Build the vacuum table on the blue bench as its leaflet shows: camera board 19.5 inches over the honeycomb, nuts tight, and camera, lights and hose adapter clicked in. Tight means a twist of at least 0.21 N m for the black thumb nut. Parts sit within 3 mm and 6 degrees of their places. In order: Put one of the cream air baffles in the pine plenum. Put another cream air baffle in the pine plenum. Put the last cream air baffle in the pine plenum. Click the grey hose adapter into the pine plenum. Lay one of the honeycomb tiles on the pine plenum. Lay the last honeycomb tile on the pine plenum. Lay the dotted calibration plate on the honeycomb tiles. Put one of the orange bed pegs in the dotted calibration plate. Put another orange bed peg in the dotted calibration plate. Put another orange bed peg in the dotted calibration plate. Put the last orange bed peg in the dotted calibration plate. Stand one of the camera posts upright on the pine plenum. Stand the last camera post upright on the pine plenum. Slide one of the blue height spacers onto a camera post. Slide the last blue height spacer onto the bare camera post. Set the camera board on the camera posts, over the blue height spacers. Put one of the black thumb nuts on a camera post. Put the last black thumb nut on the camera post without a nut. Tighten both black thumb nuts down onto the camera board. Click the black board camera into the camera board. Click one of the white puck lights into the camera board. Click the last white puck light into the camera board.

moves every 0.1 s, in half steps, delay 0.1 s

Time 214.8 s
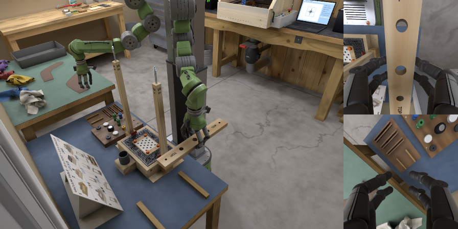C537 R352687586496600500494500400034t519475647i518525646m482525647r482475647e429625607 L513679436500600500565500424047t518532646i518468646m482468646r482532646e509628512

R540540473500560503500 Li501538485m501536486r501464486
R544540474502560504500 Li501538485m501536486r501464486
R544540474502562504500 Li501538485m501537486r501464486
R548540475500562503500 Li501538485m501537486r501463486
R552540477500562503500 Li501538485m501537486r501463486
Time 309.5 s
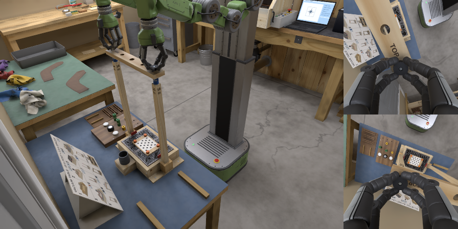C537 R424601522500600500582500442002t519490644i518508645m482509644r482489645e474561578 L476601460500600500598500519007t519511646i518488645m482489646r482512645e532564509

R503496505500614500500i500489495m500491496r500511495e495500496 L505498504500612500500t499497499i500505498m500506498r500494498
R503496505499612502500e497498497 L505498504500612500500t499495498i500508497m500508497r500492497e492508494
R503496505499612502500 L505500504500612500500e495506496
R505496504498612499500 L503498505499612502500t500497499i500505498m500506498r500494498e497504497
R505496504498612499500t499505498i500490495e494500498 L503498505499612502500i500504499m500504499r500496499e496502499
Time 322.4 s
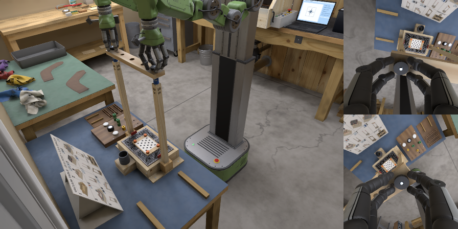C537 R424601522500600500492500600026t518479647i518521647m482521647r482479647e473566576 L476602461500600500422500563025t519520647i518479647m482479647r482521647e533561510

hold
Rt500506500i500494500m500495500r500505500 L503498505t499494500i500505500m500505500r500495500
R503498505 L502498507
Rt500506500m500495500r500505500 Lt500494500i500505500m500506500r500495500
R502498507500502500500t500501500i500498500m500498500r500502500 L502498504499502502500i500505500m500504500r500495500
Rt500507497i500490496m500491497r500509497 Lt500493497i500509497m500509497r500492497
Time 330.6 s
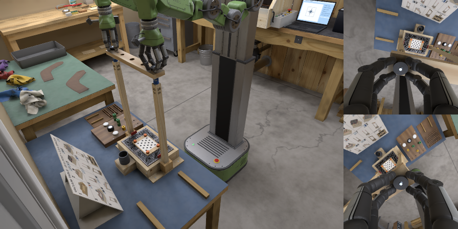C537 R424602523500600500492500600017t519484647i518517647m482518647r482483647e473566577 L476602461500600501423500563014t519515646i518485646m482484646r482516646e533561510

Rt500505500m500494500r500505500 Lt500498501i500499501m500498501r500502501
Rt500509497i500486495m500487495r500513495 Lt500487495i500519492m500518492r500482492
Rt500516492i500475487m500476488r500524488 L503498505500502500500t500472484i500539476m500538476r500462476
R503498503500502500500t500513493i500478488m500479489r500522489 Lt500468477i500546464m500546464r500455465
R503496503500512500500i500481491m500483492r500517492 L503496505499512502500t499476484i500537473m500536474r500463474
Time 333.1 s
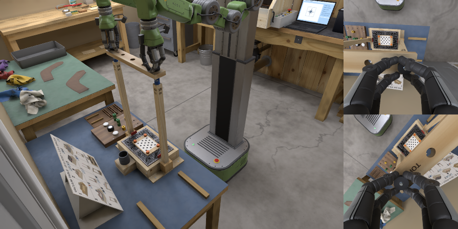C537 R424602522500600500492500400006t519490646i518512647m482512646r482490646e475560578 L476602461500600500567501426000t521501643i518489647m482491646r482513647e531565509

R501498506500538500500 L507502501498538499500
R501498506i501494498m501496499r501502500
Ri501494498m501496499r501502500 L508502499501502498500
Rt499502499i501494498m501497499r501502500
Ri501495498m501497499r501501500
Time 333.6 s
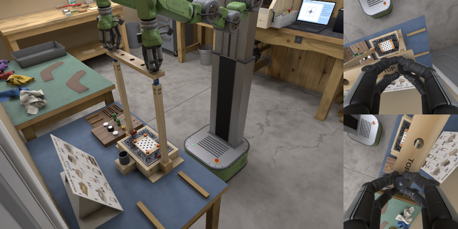C537 R424602522500600499457499410006t519490646i518512647m482511646r482490646e474562578 L475602462499600500536500407000t521500642i518488647m482490646r482514647e532565510

R502500507500522500500t499501499i501496498m501499499
R501500506500558500500i501497499r501500500
R501498506502582501500t499501500i501497499m501499500r500499500
R502498507502590501500t499503499i501494498m501496499r500502499
R502498507500572500500t499506498i501490496m501492497r501507497
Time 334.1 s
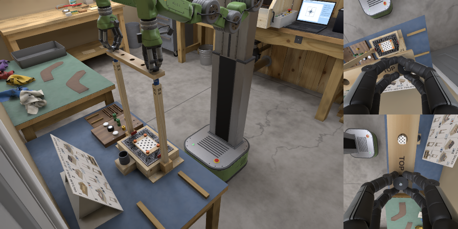C537 R424602522500600500422500438007t519488646i518511647m482512646r482489646e475559578 L475602462499600500536500407000t521500642i518488647m482490646r482514647e532565510

R501498506500536500500i501491496m501493497r501507497
Rt500505498i501493497m501495498r501505498
R501498506t500504498i501495498m501497499r500503499
Ri501496498m501498499
R501498506500520500500t499503499i501496499m501499500r501502500e494508498
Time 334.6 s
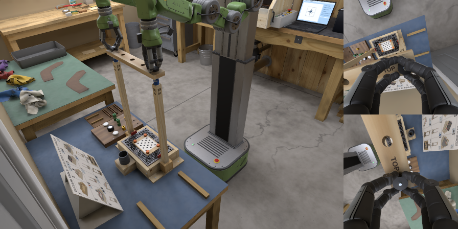C537 R424602522500600500409500459006t519489646i518510646m482510646r482489646e475558579 L475602462499600500536500407000t521500642i518488647m482490646r482514647e532565510

R501498506500558500500i501495498m501498499r501503499
R502498507500584500500t499505498i501493497m501496498r501505498
R502500507500590500500t499505498i501494498m501497499r501505498
R501500506502570501500i501496498m501498499r501504498
R502498504502534501500i501496498m501498499r501504499
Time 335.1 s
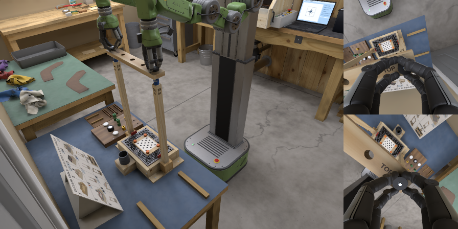C537 R424603523501600500402501518005t519488646i518510646m482510646r482489646e475558579 L475602462499600500535500407000t521500642i518488647m482490646r482514647e532565510

R502498504499510502500i501496498m501498499r501504499
Ri501495498m501497499r501505498
Ri501494498m501497499r501505498e488530490
Ri501495498m501497499r501505498
R501498506502520501500i501495498m501497499r501505498e494506495
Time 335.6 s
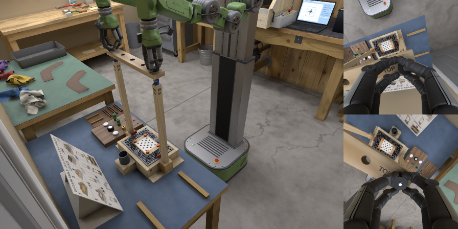C537 R424602522500600499404500527006t519489646i518510646m482510646r482489646e475558579 L475602462499600500535500407000t521500642i518488647m482490646r482514647e532565509

R502498504502558501500e492512494
R502498504500582500500
R502498507500590500500
R502498507500572500500
R502500504500536500500
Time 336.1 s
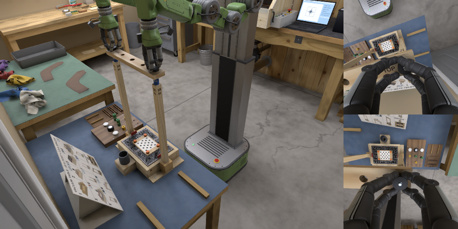C537 R424602523500600500436500577006t519488646i518510646m482510646r482489646e475558579 L475602461499600500535500407000t521500642i518488647m482490646r482514647e532565509

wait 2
Rt499504498i501496499m501498499r501504499 Lt498510504
Rt500501500i500499500m500499500r500501500 Lt498513504i500499499m500497500r500498499
Rt500499500i500501500m500501500r500499500 Lt498518505i500494500m500492501r500503500
Rt500499500i500502500m500502500r500499500 Lt498521505i500491500m500489501r500506499
R502500507t500498500i500503500m500503500r500499500 Lt498521505r500506499
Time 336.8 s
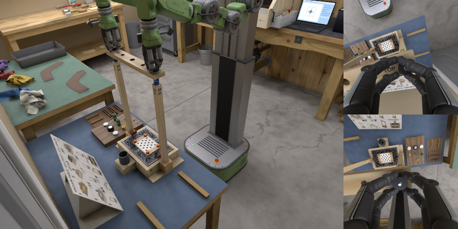C537 R424602522500600499444501583007t519487647i518510646m482510646r482488647e475558579 L475602462499600500535501407000t521502642i518487646m482488646r482516647e532565509

Rt500499499i500503500m500503500r500499499 Lt497523505m500494500
Rt499496499i500507500m500506500r500496499 Lt497524505r500502499
Rt499494499i500509500m500508500r500493499 Lt497526506
Rt499494499m500508501r500493499 Lt496527506r500498500
Lt496528506r500496500
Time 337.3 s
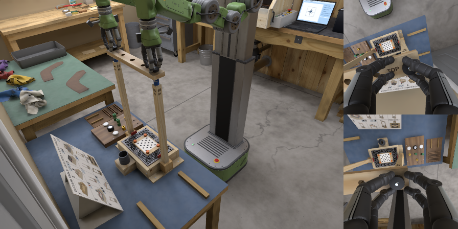C537 R423602523500600499444501583018t519481647i518515646m482515646r482482647e475558579 L475602463499600501535501406015t520510642i518479647m482479647r482525646e531565510

Rm500504501r500496500 Lt495530506r500494500
Rt499498500r500499500 Lt496531505r500492499
Rt500503499i500494498m500495498r500505499 L516502487t496532505r500491499
Rt500511497i500484494m500483494r500515496 Lt495533505r500489498
Rt500520493i500473488m500472488r500527490 Lt495534505r500488498
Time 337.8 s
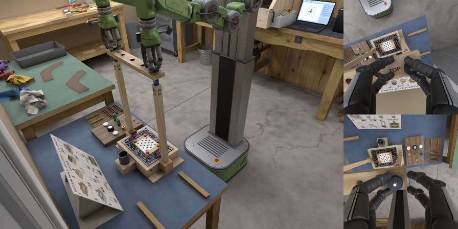C537 R423602524500600499444501583029t518476646i518520646m482521646r482477646e475558579 L474602463499600501535501406019t520514643i518479647m482478647r482528648e531565510

Rt500523490i500471485m500467483r500532485 Lt496521505m500501500r500491498
Rt499519492i500484492m500469485r500526488 L517502485498498499500t498514505
R505498497500498500500t499512496i500497500m500476490r500518493 L517502485498496499500t498516505r500489498
R505496497499490502500t499507498i500502502m500482493r500511496 L517500488498488499500t497519506r500489498
R505496497499478502500t499503499i500506503m500486495r500507498 L516500490500476497500t496522506r500490498
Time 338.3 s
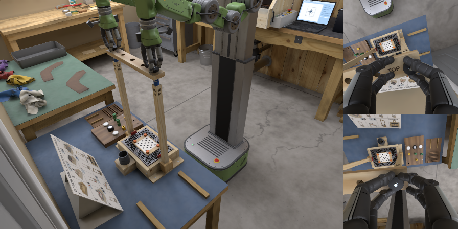C537 R423602523500600500442500581004t519482645i518502639m482519646r482483645e475558578 L475602463499600501536501407016t521511643i518479647m482479647r482525647e531565510

R506496499500446500500t499500500i500508504m500490497r500503499 L515498491500452497500t495525506
R507494501500416500500t499498500i500509503m500493498r500501500 L516498493498430499500t495526506r500492498
R506496502499402502500t499498501i500508503m500496499r500499500 L516498493498422499500t494527505
R507496503499400502500t499497501i500507502m500502501r500499500 L518498494498424499500t493526505
R509496502500398500500i500505502m500504501r500499500 L518500494498452499500r500498499
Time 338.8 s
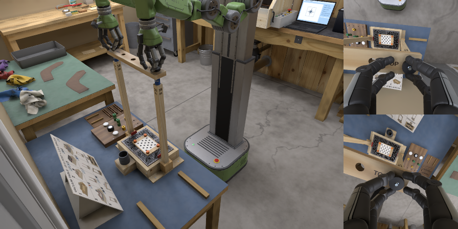C537 R423602523500600500407500535016t519480645i518512644m482512644r482481645e474561578 L474602462500600501575501434024t522518646i518479647m482479647r482517646e532560510

R509496502500398500500t499498500i500504501m500504501r500499500 L518500494498482499500t492519502r500501499
R507496501500400500500t500501500i500502501r500502500 Lt499493499r500506501
R503500503500400500500t500501500i500505501m500505501r500500501 Lt503483498r500506502
R501500506500398500500t500501501i500504501m500505501e494502495 Lt504482498r500505502
R501500506500398500500m500505501 Lt503489498r500504501
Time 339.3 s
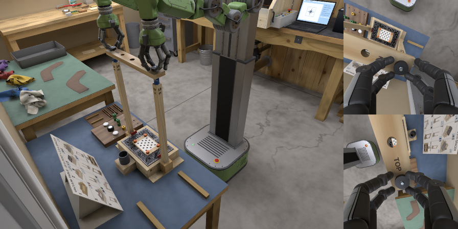C537 R424601522500600500417499444023t518479646i518518646m482517646r482480646e473565577 L477602461500600500587500451037t516532649i518479647m482479647r482517645e533559510

R503500505500400500500m500502500e497496497
R505500507500400500500
R505498504500398500500e495500496
R505500504502406501500
R505498504502442501500
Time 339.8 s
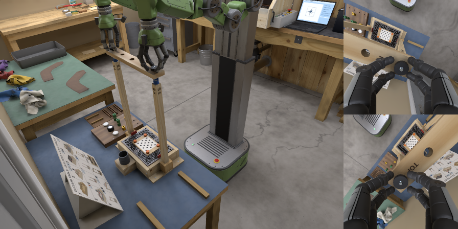C537 R423602523500600500499500400026t518479647i518521646m482521646r482479646e473565577 L476602461500600500587500451027t519521647i518479647m482479647r482521647e533559511

R505500504500480500500
hold
hold
hold
R503498505
Rt500506499i500495500m500495500r500505500 Lt500494500i500505500m500505500r500495500
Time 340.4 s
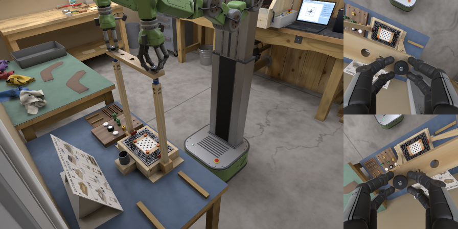C537 R424602523500600500525500403026t518479647i518521646m482521646r482479646e473566577 L476602461500600500587500451027t519521647i518479647m482479647r482521647e533559511

R502500507t500506499m500490500r500510500 L503500503e495508493
Rt500505500r500505500e496502499 L504502501t500494500i500505500m500505500r500495500e493514492
Rt500504500i500495500m500496500r500505500e497498497 Lt500495500i500505500m500505500r500495500e495512493
Rt500504500i500495500m500497500r500503500 Lt500496499i500505499m500504499r500496499
R505500504500502500500t500502500i500498500m500500501r500501500 L502498504500502500500t500487494i500519492m500518492r500482492
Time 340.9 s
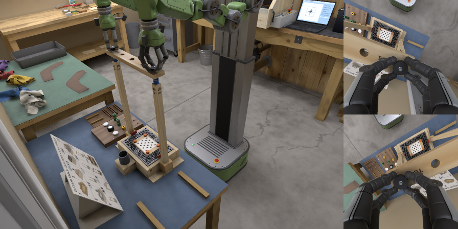C537 R423602523500600500525500403014t518486646i518515647m482513646r482486647e473566577 L476602460500600500587500451013t519514647i518485647m482485647r482515647e533561510

Rt500511495i500483492m500483492r500517492 Lt500480490i500528486m500528486r500473486
R503500505500502500500t500520489i500470483m500469482r500530483 Lt500486493i500520490m500520490r500481491
R503500505500510500500t500521488i500469482m500469481r500530482 L503496505499510502500
R503496505500526500500t500515493i500479490m500479489r500520490 L503496505499528502500t499491496i500516492m500515493
R505496507500546500500t499513494i500481491m500482491r500518491 L506496505500548500500t499493497i500514493m500513494r500485493
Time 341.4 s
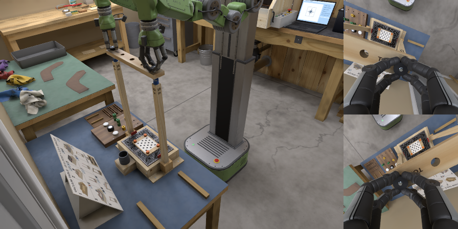C537 R423602523500600500518500402003t520491644i518509644m482506644r482493644e473566577 L476603460500600500584500446001t520507644i518491645m482492644r482511645e533561510

R505496507499566502500 L506496505500566500500t499494497i500513494m500511495r500486494
R503496505499578502500i500481491r500518491 L503496505500576500500t499495498i500511495m500510496r500488495
R503496505500580500500 L503496505500580500500t498496498i500510495m500508496r500489495
R503496505500562500500t498514493i500479489m500480489r500520490 L505496504500564500500i500509496m500505497r500491496
R505496504499530502500t498515493i500477488m500478488r500522489 L505496504500530500500t498498499i500508497m500503498r500493497
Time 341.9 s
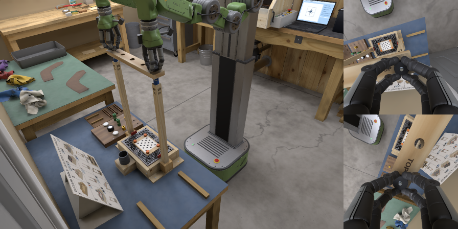C537 R423602523500600500456501410003t520491645i518510645m482507644r482492644e474561578 L476603461500600500535500406002t521507644i518489645m482494644r482510645e532565509

Rt498513494i501480490m501481490r501519491 Lt498500500i500507498m500501499r500495498
Rt498510496i501485494m501486494r501514494 Li500506498
Rt498509496i501486494m501487494r501513494 Lm500501500
Rt498509496i501487494m501488494r501512494 Lt498498500i500507498m500503500
Rt499508496i501488494m501489494r501511495
Rt499507497i501489495m501490495r501510496 L506494505m500502499r500494499
Ri501490496m501491496r501509496 Lt498500500i500505498m500500499r500496499
Ri501490496m501491496r501509496 L506496505t498501500i500504499m500499500r500497500
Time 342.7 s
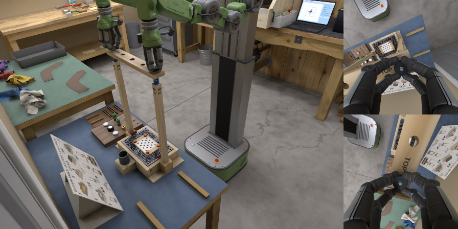C537 R423602523500600500449500414005t519490645i518510645m482507645r482491645e474560579 L476602461500600500529500404003t521507645i518488646m482493645r482511646e532565509

Ri501490496m501491496r501509496 Lt498502500i500503499m500498500r500498499
Rt498507497i501491496m501491496r501509496 Lt498502501i500502500m500498501r500499500
R503498505500504500500t498506497i501491496m501492496r501508496 L505496504500506500500t498502501i500501500m500498501
R503498505500520500500i501491496m501492496r501508496 L505498504500524500500r500499500
R505498504500540500500i501491496m501491496r501508497 L506498502500540500500
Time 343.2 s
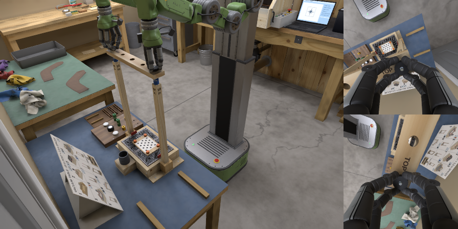C537 R423602523500600500446500416006t519489645i518511645m482508645r482492645e474559579 L476602461500600500525500403004t520508646i518489646m482490646r482513647e532565509

R505498504500550500500t499507497i501490496m501490496r501508497 L505498504500548500500m500499500
R505498504498546499500t499509496i501489495m501488495r501510496 L505498504500548500500i500499500e497498497
R505498504497528500500i501489495m501488494r501511495 L503498505500530500500
R505498504499510502500i501489495m501488494r501510495
R505498504i501489495m501489494r501510495
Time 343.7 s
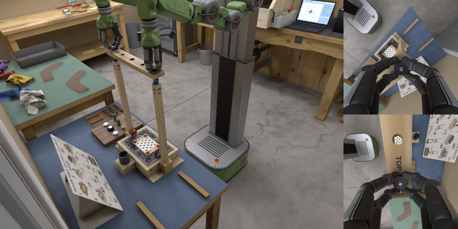C537 R423602523500600499421500439005t519489645i518510645m482508645r482492645e475558579 L477602461500600500490500401005t519509646i518488646m482488646r482515647e532565509

Ri501489495m501489495r501510496 Lt499502501
Ri501489495m501489495r501510496e487538484 Lr500497499
Ri502488495m501488495r502510496e487538484
Ri502489495m502488495r502510496e486538486 L503500505
Ri502489495m502488494r502510495e486538486 L503502505t499501500
Ri502489495m502488494r502510495e486538486
Ri502489495m502488494r502510496e486538486
Ri502489495m502489494r502510496e486538486
Ri502489495m502488494r502510496e486538486
Ri502489495m502489495r502510496
Ri502489495m502489495r502510496
R503498503500512500500i502489495m502488495r502510496e494504495 L502500504500512500500
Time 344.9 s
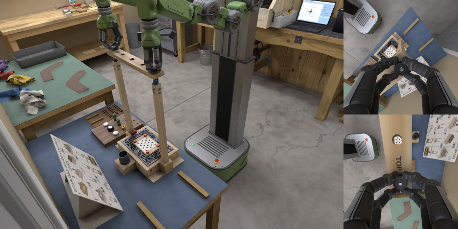C537 R423602523500600500421500439005t519489645i518510645m482508645r482491645e475558579 L476602461500600500490500400005t519509646i518488646m482488646r482515647e532565509

R503498503500532500500i502489495m502488495r502510496e492510494 L502500504500534500500e494502495
R505498504500546500500i502489495m502488494r502510496e494512495 L502500504500546500500e495498496
R505498504500550500500t498510495i502487494m502486493r502512495e494512495 L503500505500550500500e497496497
R503498503500540500500t498512495i502485493m502484492r502514494 L503498505500540500500
R503498503500520500500t498513494i502483492m502482491r502516493 L503498505500520500500
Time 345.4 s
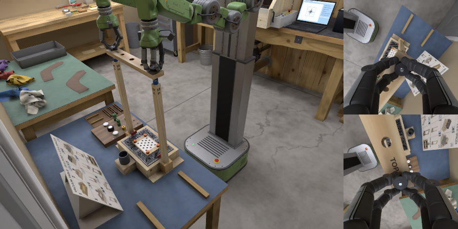C537 R423602523500600500406500465005t519490645i518510645m482508645r482492645e474560579 L476602461500600500461500408003t519507645i518488646m482488646r482517648e532565509

R505498504i502483492m502482491r502515493
Rt499512494i502483492m502482491r502514493
Rt499511495i502485493m502483492r502513494
R505498504498520499500t499510496i502486494m502485493r502511495 L502498504500522500500
R505498504498558499500i502486494m502485493r502511495 L502498504500558500500
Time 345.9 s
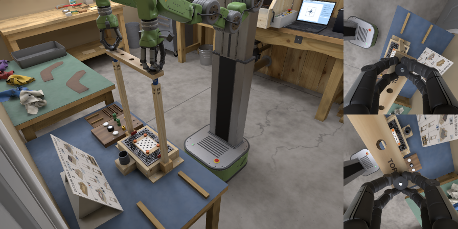C537 R423602523500600500404500473004t519490645i518510645m482508645r482492645e474560579 L477602461500600500453500411003t519507645i518488646m482488646r482518648e532565509

R505498504500584500500t498509495i502487494m502485492r502510495 L501498506500584503500e497504497
R505498504500592500500t498509496i502488495m502486493r502509496 L502498507500592503500
R505498504499572502500t498508496i502489495m502487494r502508496 L503498505500572500500
R505498504499536502500i502489495m502487493r502508496e490538487 L502500507500536500500e496496499
Ri502488495m502486493r502509496 L502498507
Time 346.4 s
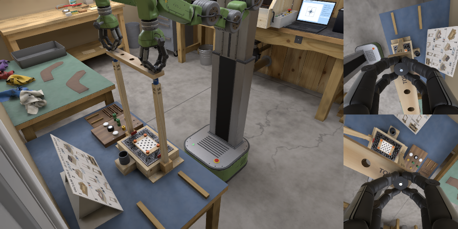C537 R423602523500600500407500537005t519490645i518510645m482509645r482492645e475557579 L477602460500600500409500458005t519509646i518488646m482488646r482515647e531567509

Rt499509496i502488495m502485493r502509496
Rt499511495i502486494m502483492r502510496
R503498503500516500500i502485493m502483491r502511495 L502498504500516500500
R505498504500544500500i502486494m502483492r502511496e495500496 L502498507500546500500e494500495
R505498504500566500500i502486494m502483492r502511495 L502498507499566502500
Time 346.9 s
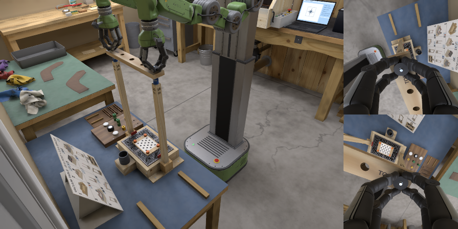C537 R423602523500600500411500546005t519490645i518510645m482509645r482493645e474562578 L477602460500600501406500467005t519508645i518488646m482488646r482515647e532566509

R505498504500572500500i502487494m502484492r502510496 L502498507499572502500
R502498504500556500500t499510495i502488494m502484492r502509496 L503498505500556500500
R502498504500528500500i502488494m502484492r502508496 L503498505500526500500
Rt500509496i500487494m500485493r500511494
hold
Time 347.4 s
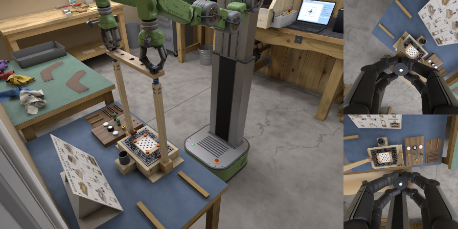C537 R423602523500600500442500581005t519489646i518510645m482509645r482493645e474559579 L476602461500600500401500515006t519509646i518487647m482488646r482514647e531567509

Rt500511495i500485493m500483492r500514493 L503498505500500500500
Rt499512494i500484492m500482491r500515492
hold
Rt499510496i500486494m500484493r500512494 Lt499503501m500499500r500499499
Rt500502498i500496497m500495497r500501498 Lt499507501i500497500m500496500r500502499
Rt500493501i500508501m500508501r500489502 Lt499511501i500493500m500492500r500506499
Rt500490501i500512502m500512501r500485502 Lt499511501i500492500m500492500r500507500
Rt499490501i500513502m500513501r500484502 Lt500508500
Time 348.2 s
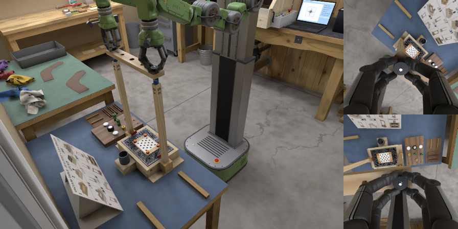C537 R423602523500600500443500582010t519486646i518512645m482512645r482490645e474559579 L476602461500600500401500516017t518517647i518484647m482483646r482517646e531567509

Rt499493501i500510502m500509501r500486502 Lt500503500
R505500504t500498500i500504500m500503500r500496500 Li500498500r500501500
Ri500501500
Rt500501500i500498500r500503500
hold
Ri500499500
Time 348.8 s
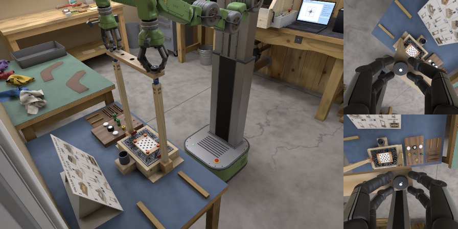C537 R423602523500600500443500582028t518478646i518522647m482522646r482477646e474558579 L476602461500600500401500516027t518522647i518478647m482479646r482521646e531567509

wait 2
Rt500501500i500499500m500499500 Li500501500
R503496505500496500500 L503496505500496500500
R503496505500488500500 L503496505500488500500
R502496504499476502500 L505496504500476500500
R503498503499446502500 L505496504500446500500
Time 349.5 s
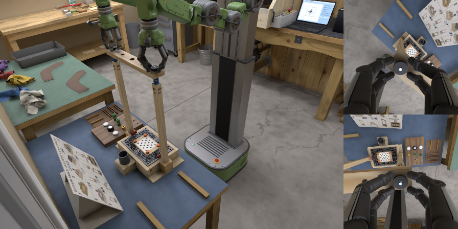C537 R423602523500600500438500578026t518479647i518521647m482521646r482479647e474558579 L476602461500600500400500509026t518522647i518479647m482479646r482521646e531567509

R505498504500414500500 L502496504500416500500
R505498504501402498500 L502496504500402500500
R502498504500400500500 L503498503500398500500
R502498504500398500500 L505500504500398500500
R503500505500398500500 L505498504498400499500
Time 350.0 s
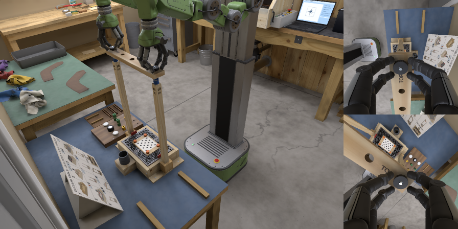C537 R423602523500600500400500507026t518479647i518521647m482521646r482479647e474562578 L476602461500600501426500433026t518522647i518479647m482479646r482521646e532561510

R503498505500400500500 L503496505498400499500
R503500505500400500500 L503498505500400500500
R503498505500400500500 L502500504500400500500
R503500505500400500500 L503500503500398500500
R505498504500400500500 L505498504500398500500
